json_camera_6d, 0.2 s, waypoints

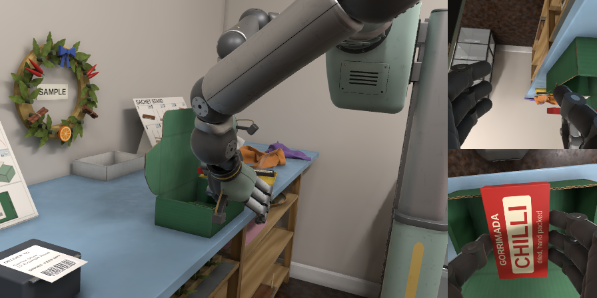R -11 51 1059, -8 98 18, -39 14 -91, 56, tips 0 -40 145, 23 34 146, 0 34 146, -23 34 146. L 39 118 841, 24 56 80, -92 -14 37, 65, tips 0 43 145, 23 -40 147, 0 -40 147, -23 -41 147. Base. Camera 391, 8 -98 -18
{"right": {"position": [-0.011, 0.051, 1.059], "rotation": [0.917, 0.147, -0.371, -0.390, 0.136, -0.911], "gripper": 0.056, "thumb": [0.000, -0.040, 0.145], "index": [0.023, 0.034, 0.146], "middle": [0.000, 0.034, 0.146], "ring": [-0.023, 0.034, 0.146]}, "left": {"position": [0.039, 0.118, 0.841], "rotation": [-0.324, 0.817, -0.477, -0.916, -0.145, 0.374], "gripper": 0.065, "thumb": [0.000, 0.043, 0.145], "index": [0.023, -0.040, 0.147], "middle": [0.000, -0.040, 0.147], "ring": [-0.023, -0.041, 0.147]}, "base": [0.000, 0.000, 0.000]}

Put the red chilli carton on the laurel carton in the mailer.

{"right": {"position": [-0.011, 0.051, 1.060], "rotation": [0.918, 0.148, -0.368, -0.388, 0.134, -0.912], "gripper": 0.041, "thumb": [0.000, -0.031, 0.144], "index": [0.023, 0.030, 0.146], "middle": [0.000, 0.029, 0.146], "ring": [-0.023, 0.029, 0.146]}, "left": {"position": [0.039, 0.117, 0.842], "rotation": [-0.325, 0.817, -0.477, -0.916, -0.146, 0.374], "gripper": 0.065, "thumb": [0.000, 0.042, 0.145], "index": [0.023, -0.041, 0.147], "middle": [0.000, -0.040, 0.147], "ring": [-0.023, -0.041, 0.147]}, "base": [0.000, 0.000, 0.000]}
